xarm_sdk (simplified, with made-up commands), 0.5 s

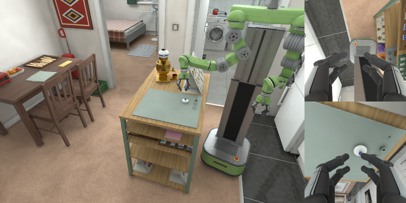R 286 -464 973, 29 17 -94, -49 87 1, 28, tips 18 -22 146, 18 22 147, -18 22 147, -18 -22 147. L 238 132 937, 0 0 -100, 0 -100 0, 40, tips 18 28 146, 18 -28 146, -18 -28 146, -18 28 146. Base. Camera 1540 21 1794, -68 -44 -58, -53 85 -2
right.set_servo_cartesian([286.0, -463.8, 972.7, 179.4, 19.7, -150.9])
right.set_gripper_position(187)
right.move_thumb(18.5, -21.9, 146.4)
right.move_index(18.4, 21.8, 146.6)
right.move_middle(-18.4, 22.5, 146.9)
right.move_ring(-18.4, -22.0, 146.8)
left.set_servo_cartesian([238.0, 132.0, 936.6, 180.0, 0.1, 0.0])
left.set_gripper_position(270)
left.move_thumb(18.4, 28.2, 146.4)
left.move_index(18.4, -27.8, 146.3)
left.move_middle(-18.4, -27.8, 146.3)
left.move_ring(-18.4, 27.8, 146.3)
base.move(0.0, 0.0, 0.0)

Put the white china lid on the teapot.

right.set_servo_cartesian([313.1, -418.3, 937.5, 179.8, 22.1, -136.4])
right.set_gripper_position(190)
right.move_thumb(18.4, -22.1, 146.5)
right.move_index(18.4, 21.7, 146.6)
right.move_middle(-18.4, 23.0, 146.7)
right.move_ring(-18.4, -22.3, 147.0)
left.set_servo_cartesian([238.1, 132.0, 936.6, 180.0, 0.1, 0.0])
left.set_gripper_position(269)
left.move_thumb(18.4, 28.0, 146.3)
left.move_index(18.4, -27.5, 146.3)
left.move_middle(-18.4, -27.5, 146.3)
left.move_ring(-18.4, 27.5, 146.3)
